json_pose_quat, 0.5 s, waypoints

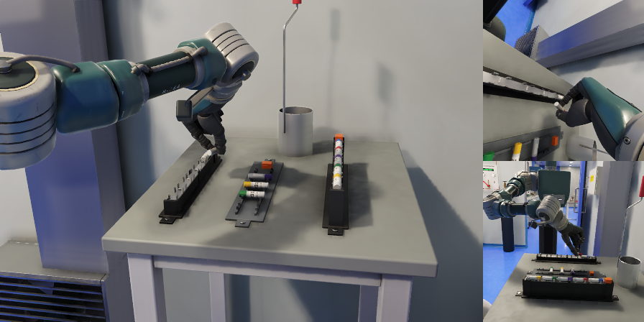R 538 77 941, 28 37 -88, -81 59 -1, 0, tips 15 35 124, 16 57 126, 7 44 67, -10 42 59, -22 41 53. Base. Camera 626 -780 1214, -4 94 -33, 100 4 -3
{"arm": {"position": [0.538, 0.077, 0.941], "rotation": [0.217, -0.439, 0.866, 0.106], "gripper": 0.000, "thumb": [0.015, 0.035, 0.124], "index": [0.016, 0.057, 0.126], "middle": [0.007, 0.044, 0.067], "ring": [-0.010, 0.042, 0.059], "little": [-0.022, 0.041, 0.053]}, "base": [0.000, 0.000, 0.000]}

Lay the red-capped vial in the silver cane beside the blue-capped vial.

{"arm": {"position": [0.513, 0.074, 0.936], "rotation": [0.191, -0.593, 0.769, 0.145], "thumb": [0.016, 0.042, 0.122], "index": [0.017, 0.050, 0.124], "ring": [-0.011, 0.042, 0.059], "little": [-0.021, 0.040, 0.054]}}
